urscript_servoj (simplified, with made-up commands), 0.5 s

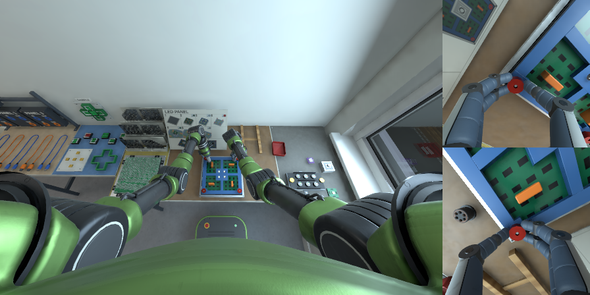R joints -19 25 51 -28 -104 -44, 539 -115 898, 1 1 -100, 44 90 1, 17, tips 0 -18 144, 12 16 146, -12 17 146. L joints -9 26 49 26 -104 43, 542 104 900, 2 1 -100, -83 -56 -2, 18, tips 0 19 145, 12 -15 146, -12 -17 146. Torso joints 827. Base. Head 0 60. Camera 101 -1 1815, 50 0 -87, 0 -100 0
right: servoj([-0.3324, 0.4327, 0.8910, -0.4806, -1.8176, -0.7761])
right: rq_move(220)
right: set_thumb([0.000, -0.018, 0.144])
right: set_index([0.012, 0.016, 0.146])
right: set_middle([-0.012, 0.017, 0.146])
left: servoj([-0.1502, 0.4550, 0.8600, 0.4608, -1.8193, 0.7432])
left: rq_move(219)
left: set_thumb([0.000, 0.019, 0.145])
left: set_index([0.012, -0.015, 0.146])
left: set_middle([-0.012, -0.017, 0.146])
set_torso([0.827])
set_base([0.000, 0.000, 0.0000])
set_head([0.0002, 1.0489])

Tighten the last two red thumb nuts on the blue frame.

right: servoj([-0.1806, 0.5166, 0.7582, 0.2330, -1.9305, 0.3532])
right: rq_move(251)
right: set_thumb([0.000, -0.005, 0.140])
right: set_index([0.012, 0.006, 0.142])
right: set_middle([-0.012, 0.008, 0.143])
left: servoj([-0.2929, 0.5334, 0.7302, -0.2334, -1.9185, -0.3503])
left: rq_move(248)
left: set_thumb([0.000, 0.004, 0.139])
left: set_index([0.012, -0.006, 0.143])
left: set_middle([-0.012, -0.007, 0.143])
set_base([0.000, 0.000, 0.0001])
set_head([-0.0012, 1.0487])
